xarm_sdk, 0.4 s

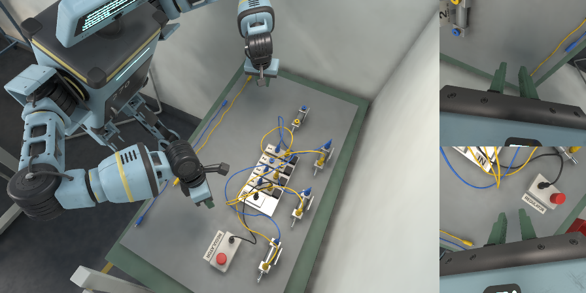R 584 -237 153, 31 0 -95, 71 -67 23, 23. L 530 254 171, 6 25 -97, -97 -21 -11, 23. Base. Camera 765 -467 939, -27 44 -86, 87 49 -1
right.set_servo_cartesian([583.7, -236.7, 153.5, 166.7, -11.9, 49.2])
right.set_gripper_position(181)
left.set_servo_cartesian([529.8, 253.7, 171.2, -173.3, 13.5, -76.1])
left.set_gripper_position(181)
base.move(0.0, 0.0, 0.0)

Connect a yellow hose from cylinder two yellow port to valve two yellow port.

right.set_servo_cartesian([559.7, -219.2, 153.4, 165.6, -0.2, 55.3])
left.set_servo_cartesian([523.1, 270.4, 172.0, -173.9, 18.6, -77.3])
base.move(0.1, 0.0, 0.0)
